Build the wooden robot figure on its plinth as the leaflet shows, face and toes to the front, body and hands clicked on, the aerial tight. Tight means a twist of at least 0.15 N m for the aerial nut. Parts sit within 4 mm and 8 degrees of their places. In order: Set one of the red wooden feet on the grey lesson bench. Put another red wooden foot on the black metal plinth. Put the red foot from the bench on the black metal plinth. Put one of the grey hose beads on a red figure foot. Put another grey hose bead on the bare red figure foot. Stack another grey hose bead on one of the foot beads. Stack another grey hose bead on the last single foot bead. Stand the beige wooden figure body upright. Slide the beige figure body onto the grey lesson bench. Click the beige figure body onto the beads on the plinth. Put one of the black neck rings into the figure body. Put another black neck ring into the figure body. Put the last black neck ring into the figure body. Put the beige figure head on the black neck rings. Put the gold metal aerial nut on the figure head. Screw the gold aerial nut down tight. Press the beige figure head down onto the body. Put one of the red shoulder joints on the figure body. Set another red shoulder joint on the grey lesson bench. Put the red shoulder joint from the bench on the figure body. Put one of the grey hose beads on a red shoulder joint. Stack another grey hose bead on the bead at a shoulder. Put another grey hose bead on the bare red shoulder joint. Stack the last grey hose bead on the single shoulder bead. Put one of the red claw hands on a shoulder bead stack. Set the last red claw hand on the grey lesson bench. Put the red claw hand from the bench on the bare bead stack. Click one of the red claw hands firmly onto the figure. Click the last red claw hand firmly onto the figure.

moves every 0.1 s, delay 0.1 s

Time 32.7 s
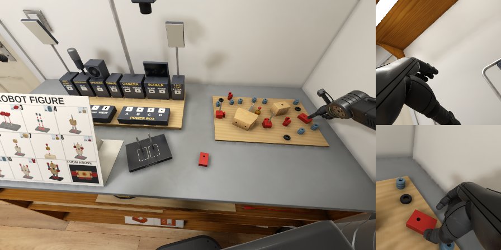C548 R641615372482592534588500547026t512513604i512566605m505536562r492534556l482533550e625553273 L408521333508541591513590459081t513510603i518411604m503410605r489410602l476412586e372545220 E488548

R492517512
R495517507
R498515502
R499510499
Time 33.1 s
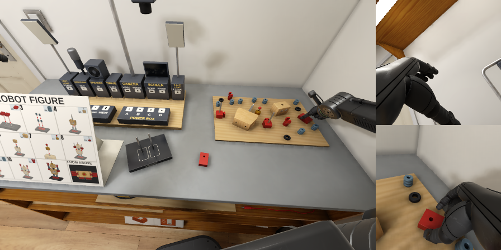C548 R639621376482592534589500546026t512513604i512566605m505536562r492534556l482533550e622554279 L408521333508541591513590458081t513510603i518411604m503410605r489410602l476412586e372545220 E488548

hold
hold
hold
R500501500t500499500
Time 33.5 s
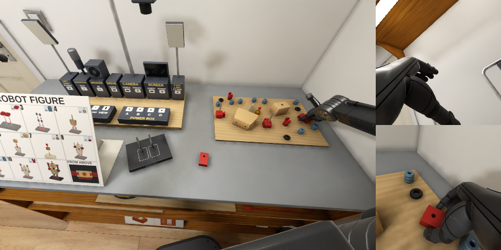C548 R638623377482592534589500546025t513513604i512566605m505536562r492534556l482533550e622554281 L408521333508541591513590459081t513510603i518411604m503410605r489410602l476412586e372545220 E488548

hold
hold
Rt500505500i500495500
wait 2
Rt500505500i500495500
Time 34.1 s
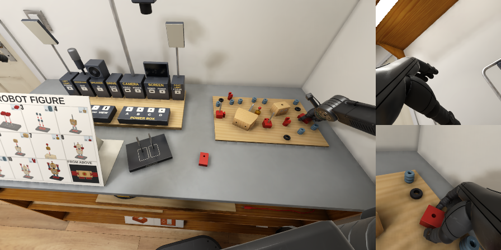C548 R638623377482592534589500546022t513514604i512563605m505536562r492534556l482533550e622554281 L408521333508541591513590459081t513510603i518411604m503410605r489410602l476412586e372545221 E488548

hold
Ri500495500
Rt499505500i500495500
Rt500504499i501496499
R500501499t500512497i501489497m500500498r500500498l500500498
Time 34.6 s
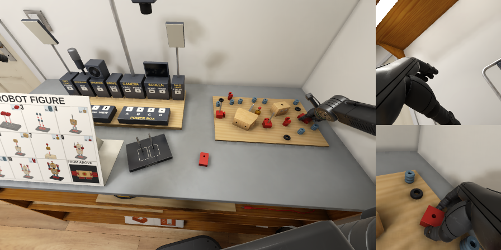C548 R638623377482592534589500546018t513516605i512559606m505536562r492534556l482533550e622554281 L408521333508541591513590459081t513510603i518411604m503410605r489410602l476412586e372545220 E488548

Rt501520495i503482494m500500497l501500498
R500496499t501522494i503481494r500500497
R500488499t501522494i503481494m500500497l501500498
R498475498t501518496i502484495r500500498
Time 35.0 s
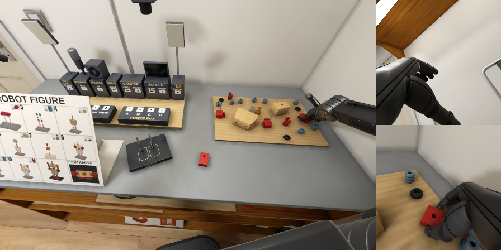C548 R638623377482592534589500546016t513518604i514557605m505536559r492534553l482533548e622554281 L408521333508541591513590458081t513510603i518411604m503410605r489410602l476412586e372545220 E488548

R494460495501499500500t501511498i500489497m500500497r500500498l500500498
R484455487501497500500t501509498i500491498r500500498l500500498
R471459478501493500500t501510498m500500497r500500498
R459472469500491500500t502513497i502488497r500500498l500501498
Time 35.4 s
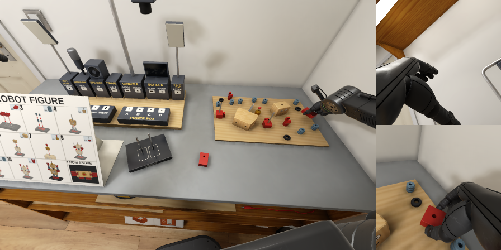C548 R635611375482592535588499547017t513518604i513558605m505536556r492533551l482533546e624553276 L408521333508541591513590459081t513510603i518411604m503410605r489410602l476412586e372545220 E488548

R451487464500489500500t502515497i502486496m500500498r500501498e509505464
R446500462499488500500t501517496i502484495m500501498e506507468
R444507463499488501500t501519495i502482494r500501499l500501499e505508473
R441510465499488501500t501521494i503480493m500501499r500501499
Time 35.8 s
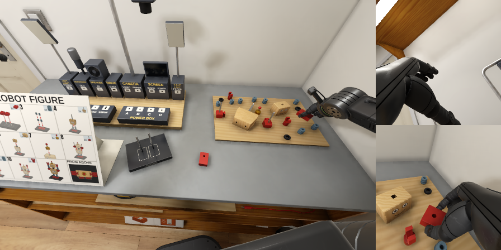C548 R620607364479592532582499557016t513518604i512557605m505537553r492534549l482534544e627554264 L408520333508541591513590459081t513510603i518411604m503410605r489410602l476412586e372545220 E488548

R439511468500488501500l500501499
R438511472500488501500
R436511476500487501500r500501499
R435512481499487501500
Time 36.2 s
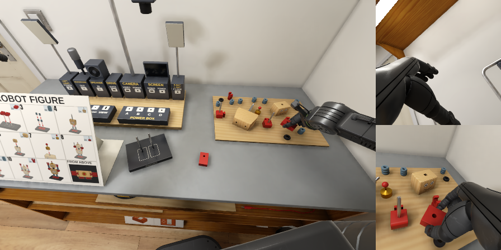C548 R600610354475592530574499567016t513519604i512557605m505538553r492535548l482535543e628555259 L408521333508541591513590459081t513510603i518411604m503410605r489410602l476412586e372545221 E488548

R433512487499488501500
R433512493499488501500
R432511500500488501500
R433510505500488500500t501518495i503482494e483495554
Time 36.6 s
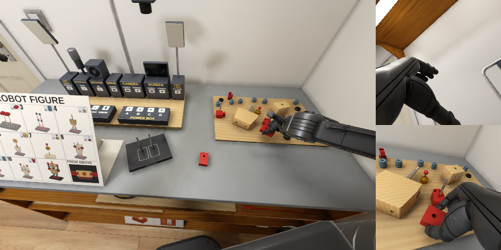C548 R578614350471592525564499577016t513519604i512557605m505538553r492536547l482535543e627554266 L408521333508541591513590458081t513510603i518411604m503410605r489410602l476412586e372545221 E488548

R434510510500488500500t501520494i503480493e477493560
R435510512500488500500t501517496i503483495
R437509513500489500500t501519495i503481494
R446508511500490500500t501521494i503480493
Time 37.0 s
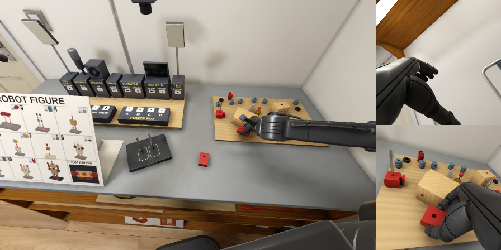C548 R556618354468592521553499585016t513518604i512557605m505538553r492536547l482535543e620553284 L408521333508541591513590458081t513510603i518411604m503410605r489410602l476412586e372545220 E488548

R459505508500493501500
R474504504500495501500
R484505502500497501500t501517496i503483495
R490507501t500511498i502489498
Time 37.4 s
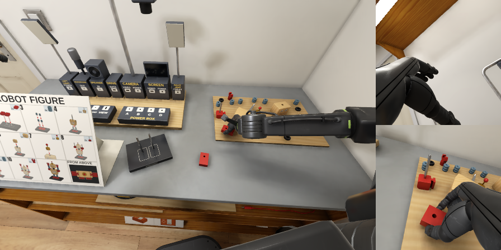C548 R543620356466592518546500589016t513518604i512557605m505538553r492536547l482535543e612552297 L408521333508541591513590458081t513510603i518411604m503410605r489410602l476412586e373545220 E488548

R495509501t500509498i501491498
R498508500i501491498
hold
hold
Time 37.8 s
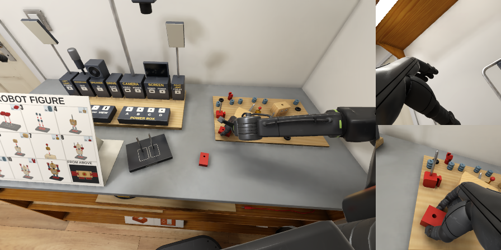C548 R541623357465592518545500589017t513518604i512558605m505538553r492536547l482535543e609554300 L408521333508541591513590458081t513510603i518411604m503410605r489410602l476412586e372545220 E488548

hold
Rt500505499i501495499
Rt500499500i500499500
Ri500501500
Rt500499500i500502500
